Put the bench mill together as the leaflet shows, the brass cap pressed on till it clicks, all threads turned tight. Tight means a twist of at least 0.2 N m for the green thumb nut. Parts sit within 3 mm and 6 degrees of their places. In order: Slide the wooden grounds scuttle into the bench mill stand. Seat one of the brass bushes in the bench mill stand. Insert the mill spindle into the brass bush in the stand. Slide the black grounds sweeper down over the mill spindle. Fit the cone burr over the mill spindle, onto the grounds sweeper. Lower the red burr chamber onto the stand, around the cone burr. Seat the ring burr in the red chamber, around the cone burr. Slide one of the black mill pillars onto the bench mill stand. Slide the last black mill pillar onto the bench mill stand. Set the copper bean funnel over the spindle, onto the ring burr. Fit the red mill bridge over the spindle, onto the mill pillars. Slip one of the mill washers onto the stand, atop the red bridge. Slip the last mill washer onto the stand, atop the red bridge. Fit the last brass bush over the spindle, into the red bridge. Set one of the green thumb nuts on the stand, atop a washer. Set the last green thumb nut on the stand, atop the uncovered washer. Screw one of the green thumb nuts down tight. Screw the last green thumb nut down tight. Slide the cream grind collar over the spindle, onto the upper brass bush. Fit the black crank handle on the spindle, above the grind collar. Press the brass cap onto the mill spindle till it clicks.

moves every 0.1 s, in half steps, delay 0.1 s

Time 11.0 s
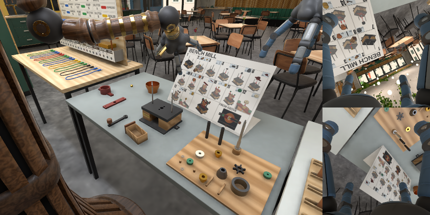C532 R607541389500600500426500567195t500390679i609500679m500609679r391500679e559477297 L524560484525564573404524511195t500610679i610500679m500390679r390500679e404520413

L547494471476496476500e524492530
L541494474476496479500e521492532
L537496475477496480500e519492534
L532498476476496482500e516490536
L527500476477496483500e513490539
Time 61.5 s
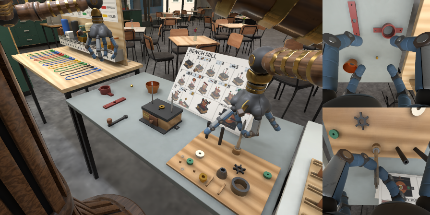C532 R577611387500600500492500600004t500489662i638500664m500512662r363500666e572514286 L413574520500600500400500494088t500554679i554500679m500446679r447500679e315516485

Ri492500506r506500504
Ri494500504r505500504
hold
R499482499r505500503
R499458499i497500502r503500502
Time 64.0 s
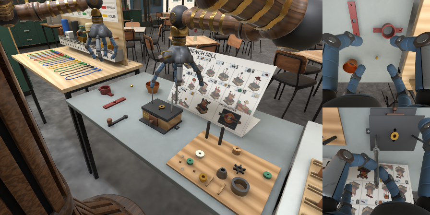C532 R512586446501600500495500600003t500489662i616500677m500512662r385500677e572514362 L412574520500600500400500494088t500554679i554500679m500446679r447500679e315516485

R431506527501500501500
R458522516
R481522506
hold
hold
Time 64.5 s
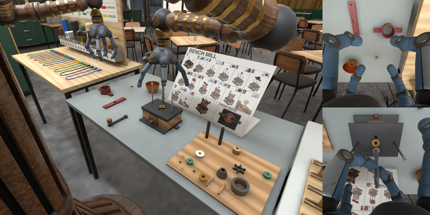C532 R501590451500600500495500600003t500489662i616500677m500512662r385500677e567517371 L412574520500600500400500495088t500554679i554500679m500446679r447500679e315516485

hold
R495504491
R491510487
R491512487500502500500
R495512488
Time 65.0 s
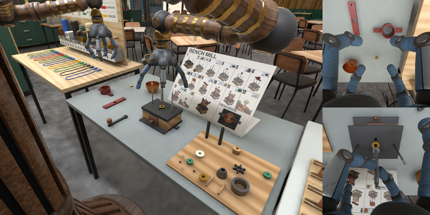C532 R500592450500600500496500600003t500489662i616500677m500512662r385500677e567519370 L412574520500600500400500494088t500554679i554500679m500446679r447500679e315516485

R498514491
R499512496
R500506497
hold
hold
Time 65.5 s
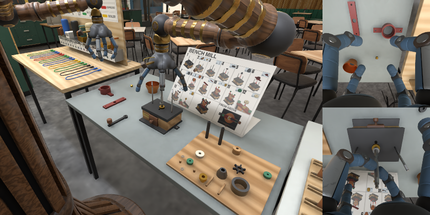C532 R499594449500600500496500600003t500489662i616500677m500512662r385500677e567520369 L412574520500600500400500494088t500554679i554500679m500446679r447500679e315516485

R500504497
R500510497
R500512497
R500510497
R500510497
R500510497e500498503
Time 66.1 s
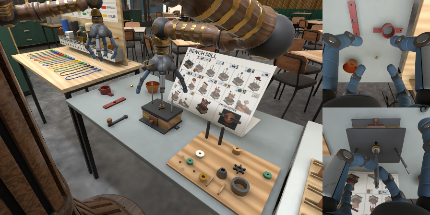C532 R499597449500600500496500600003t500489662i616500677m500512662r385500677e566522369 L412574520500600500400500494088t500554679i554500679m500446679r447500679e315516485

hold
hold
hold
Rt500506495m500489492
Rt500500499m500499500
Rt500499500m500501500
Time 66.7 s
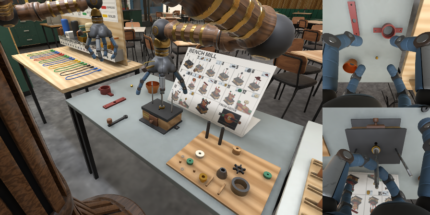C532 R499598449500600500496500600004t500489662i616500677m500512662r385500677e566521369 L412574520500600500400500494088t500554679i554500679m500446679r447500679e315516485

Rt500499500m500502500
R500502497t500498500m500502500
Rt500497500m500502500
Rt500491500i512500494m500508500r487500494
Ri517500491r480500489
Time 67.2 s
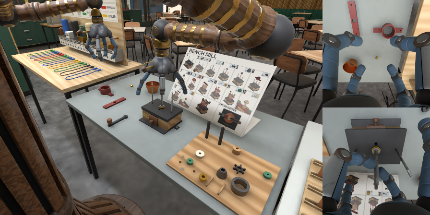C532 R499599449500600500496500600013t500483662i618500676m500516663r382500676e566522369 L412574520500600500400500494088t500554679i554500679m500446679r447500679e315516485

Rt500495500i517500490r477500485
Ri516500489m500502500r483500487
Ri514500489r488500491
Ri511500491r493500494
Rr496500497
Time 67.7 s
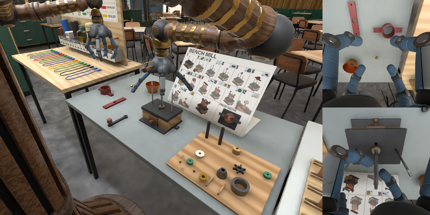C532 R499599449500600500496500600024t500478662i643500660m500522663r355500658e566522369 L412574520500600500400500494088t500554679i554500679m500446679r447500679e315516485

hold
Rr496500497
R500486497t500494500m500506500r498500498
R500464497t500489500i501500500m500512500
R500438497
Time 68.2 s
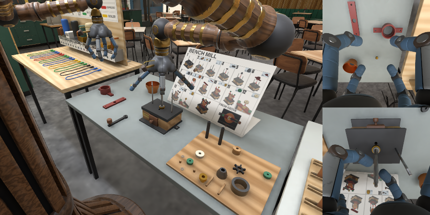C532 R499595449500600500496500600034t500473662i646500658m500526663r354500658e567520369 L412574520500600500400500494088t500554679i554500679m500446679r447500679e315516485

R500416497
R506410486500498500500e517454504
R520418471500492500500
R538452453500486500500
R553500436499482501500
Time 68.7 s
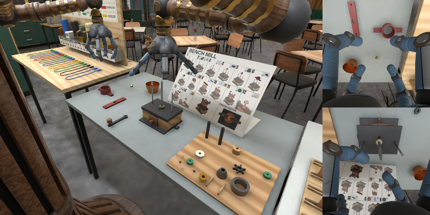C532 R504575444500600501490499600047t500467662i646500658m500533663r354500658e573510364 L412574520500600500400500495088t500554679i554500679m500446679r447500679e315516485

R559534428497480500500e529502415
R559546428499480499500e525504411
R559548428500480500500e519504408
R558548430499480501500e516502407
R558548429499480499500e513498410
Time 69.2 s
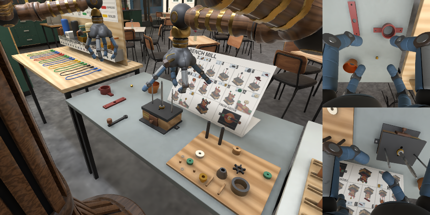C532 R520587425500600500471500596047t500467662i646500658m500534663r354500658e579512338 L412574520500600500400500495088t500554679i554500679m500446679r447500679e315516484

R558548430499478499500e509496411
R559546428500478500500e505492410
R559546428500480500500e502488412
R558548430500482500500
R558548430500480500500
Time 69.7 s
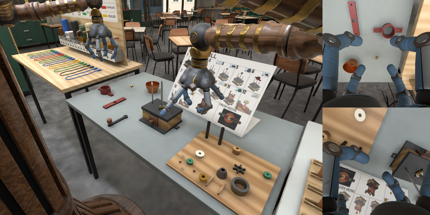C532 R536601406500600500452500588047t500467662i646500658m500534663r354500658e580509313 L412574520500600500400500494088t500554679i554500679m500446679r447500679e315516484

R558546430500480500500
R558546430500480500500
R559546431499480499500
R559546431499480499500e492478446
R558546430500480500500e490478447
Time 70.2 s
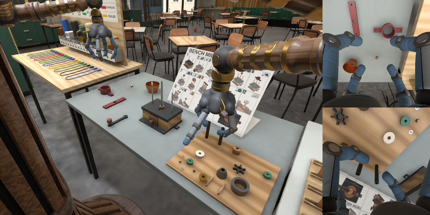C532 R552614387500600500435500576047t500467662i646500658m500534663r354500658e577505293 L413574520500600500400500494088t500554679i554500679m500446679r447500679e315516485

R558546430500480500500e489480448
R556546431500480500500e487486455
R556546431501480499500e487486458
R552542438501484499500
R542534449500486500500
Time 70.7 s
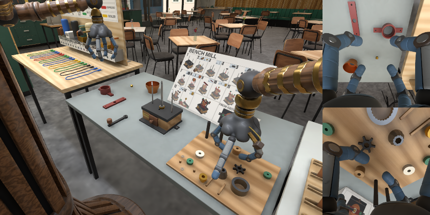C532 R568627369500600500422500563047t500467662i646500658m500534663r354500658e574501280 L413574519500600500400500495088t500554679i554500679m500446679r447500679e315516485

R526522466499490499500
R509508484
hold
hold
hold
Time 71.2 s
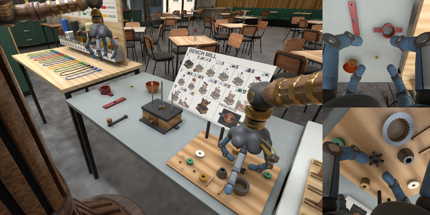C532 R571630364500600500419500559047t500467662i646500658m500534663r354500658e573500279 L413574520500600500400500494088t500554679i554500679m500446679r447500679e315516485

R500514500500504500500
R501530501500508500500
R500536500
R500528500500502500500
R499514499
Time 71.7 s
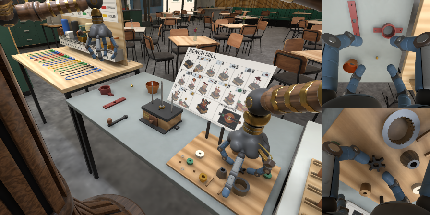C532 R572637364500600500422500562047t500467662i646500658m500534663r354500658e572505280 L413574520500600500400500495088t500554679i554500679m500446679r447500679e315516485

R499504499
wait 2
Rt500502501m500497500
Rt500504501m500495500
hold
Rt500504500m500495500
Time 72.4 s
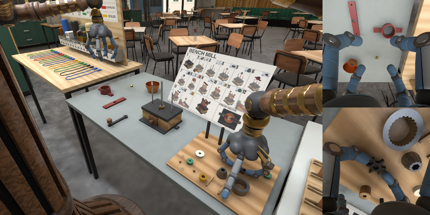C532 R572638364500600500422500562041t500470663i646500658m500530663r354500658e572506280 L413574520500600500400500494088t500554679i554500679m500446679r447500679e315516485

Rt500506500m500495500
Rt500506500m500495500
Rt500505500m500495500
Rt500505500m500495500
Rt500505500m500495500
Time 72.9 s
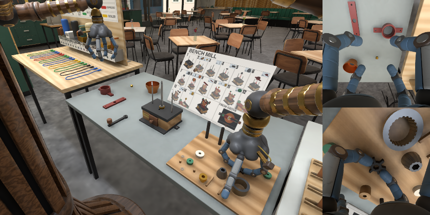C532 R572638364500600500422500562027t500477663i646500658m500524663r354500658e572506280 L413574520500600500400500494088t500554679i554500679m500446679r447500679e315516485

Rt500505500m500495500
Rt500503499m500494499
Rt500503497m500496497
Rt500507494i497500503m500490492r505500504
Rt500511492i493500506m500485489r507500506
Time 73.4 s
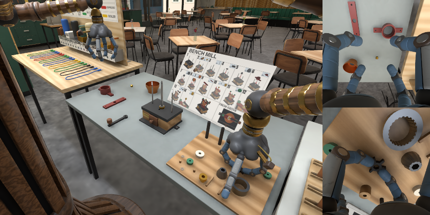C532 R572638364500600500422500562023t500479664i646500658m500522664r354500658e572506280 L413574520500600500400500494088t500554679i554500679m500446679r447500679e315516485

Rt500511492i492500506m500484488r508500506
Ri492500506r508500506
Rt500511492i492500506r508500506
Ri492500505r508500505
Ri492500505r508500505
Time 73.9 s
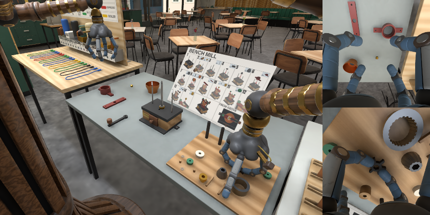C532 R572638364500600500422500562022t500480664i635500667m500522664r366500667e572506280 L413574519500600500400500494088t500554679i554500679m500446679r447500679e315516485

R499496499i492500505r508500505
R499476499i492500505r508500505
R497452503i492500505r509500505
R489430512501502499500i491500505r509500504
R479418524500506500500
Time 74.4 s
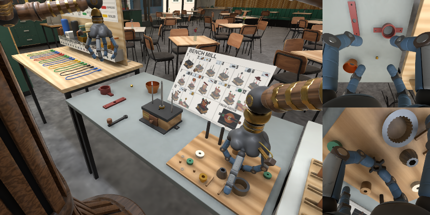C532 R571631365500600500422500562022t500480664i624500673m500522664r379500674e573500279 L413574519500600500400500494088t500554679i554500679m500446679r447500679e315516485

R464426543500510500500i494500503r505500502
R453440561500512500500e520492544
R444452572500512500500e524502559
R441458575499512501500i497500501
R441460575500514503500
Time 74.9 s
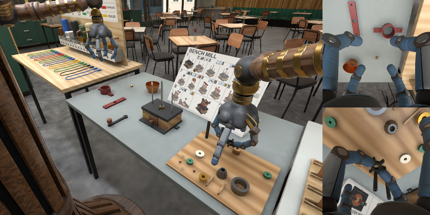C532 R560613380501600500429501570022t500480664i618500676m500522664r385500677e578498290 L413574520500600500400500494088t500554679i554500679m500446679r447500679e315516485

R441460575501514501500
R442460573500514500500
R442462573500514500500
R442462573500514500500e512512588
R441462575500512500500
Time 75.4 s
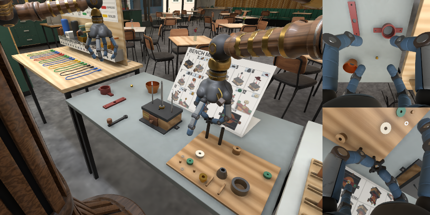C532 R544602401500600500439501579022t500480664i615500677m500522664r385500677e582503311 L413574520500600500400500494088t500554679i554500679m500446679r447500679e315516485

R442460573500512500500
R442460573501514501500
R442460573503514500500e496506592
R444460572501514499500
R444460572500514500500
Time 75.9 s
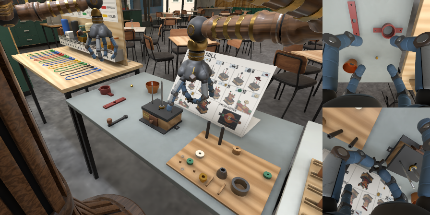C532 R528591422501600500450500587022t500480664i615500677m500522664r385500677e581505337 L412574520500600500400500494088t500554679i554500679m500446679r447500679e315516485

R442460573501514501500
R442460573501512501500e479496597
R444460572501512499500e476490596
R444460569501514499500e472492592
R447466566501514501500e470494583
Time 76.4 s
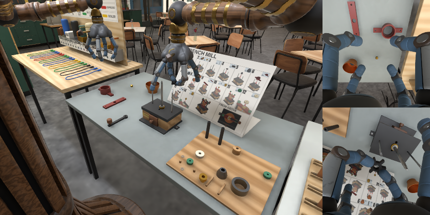C532 R512581443501600499462501593022t500480664i615500677m500522664r385500677e575504363 L412574520500600500400500494088t500554679i554500679m500446679r447500679e315516485

R461488549501508501500
R476510530503504500500
R491514511503502500500
R500504500
hold
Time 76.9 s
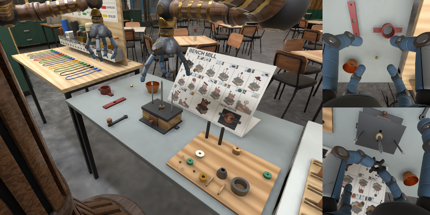C532 R505580453500600500468501595022t500480664i615500677m500522664r385500677e571505372 L412574520500600500400500495088t500554679i554500679m500446679r447500679e315516485

R499498496
hold
hold
R492502491500502500500
R485506486
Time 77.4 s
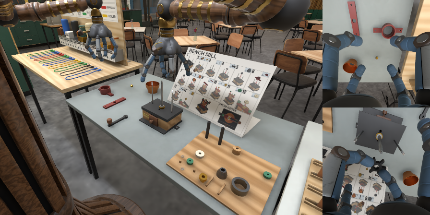C532 R505580453500600500468500595022t500480664i615500677m500522664r385500677e571505372 L412574520500600500400500494088t500554679i554500679m500446679r447500679e315516485

R482506483500502500500
R482506483500504500500
R484508485
R487510485500502500500
R493512490
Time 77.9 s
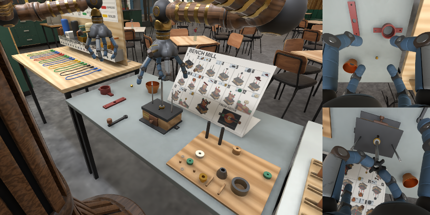C532 R500582449500600500471500596022t500480664i615500677m500522664r385500677e570508372 L412574520500600500400500494088t500554679i554500679m500446679r447500679e315516485

R499514496
R500514497
R500512497e499502501
R500508497e500498503
hold
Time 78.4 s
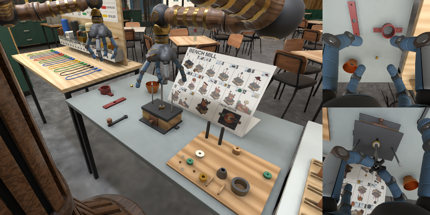C532 R499586449500600500471500596022t500480664i615500677m500522664r385500677e569509372 L412574520500600500400500495088t500554679i554500679m500446679r447500679e315516485

hold
hold
R500516497
R500536497
R500548497
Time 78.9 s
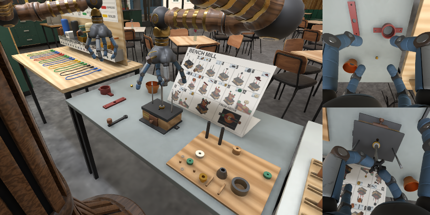C532 R499590449500600500471500596022t500480664i615500677m500522664r385500677e569512372 L412574520500600500400500494088t500554679i554500679m500446679r447500679e315516485

R500550497
R500552497
R499552496e490524498
R500548497e493518498
R500542497e493518498
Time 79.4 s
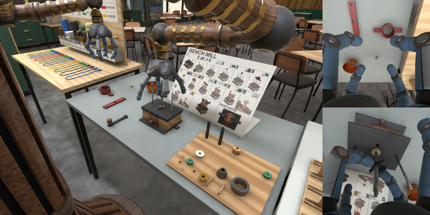C532 R499605449500600499471501596022t500480664i615500677m500522664r385500677e566518371 L412574520500600500400500495088t500554679i554500679m500446679r447500679e315516485

R500530497
R500518497
hold
hold
R500498497
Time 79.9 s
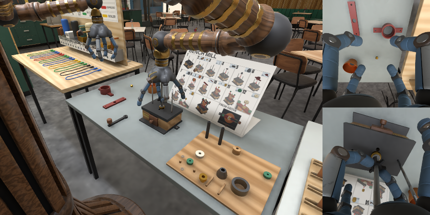C532 R499610449500600500471500596022t500480664i615500677m500522664r385500677e566521371 L412574520500600500400500494088t500554679i554500679m500446679r447500679e315516485

hold
hold
R500502497500498500500
R500504497500496500500
hold
R500500497
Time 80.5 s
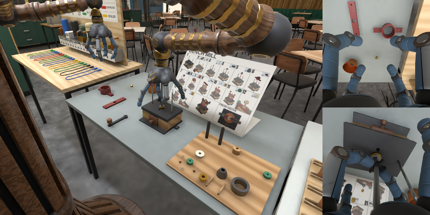C532 R499610449500600500469501595022t500480664i615500677m500522664r385500677e565521371 L412574520500600500400500494088t500554679i554500679m500446679r447500679e315516485

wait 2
Rt500508494m500487491
Rt500503498m500495497
Rt500499500m500501500
Rt500498500
Rt500498500m500503500
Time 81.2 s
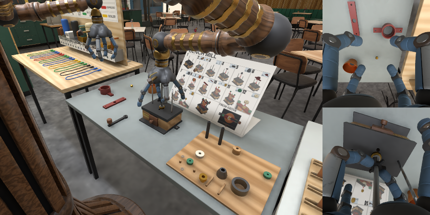C532 R499610449500600500469501595023t500479664i615500677m500522664r385500677e565521371 L412574520500600500400500494088t500554679i554500679m500446679r447500679e315516485

Rt500497500i502500499m500503500r498500499
Rt500492500i515500492m500508500r485500492
Rt500489499i521500489m500510499r479500489
Ri522500486r482500490
Ri515500489r485500489
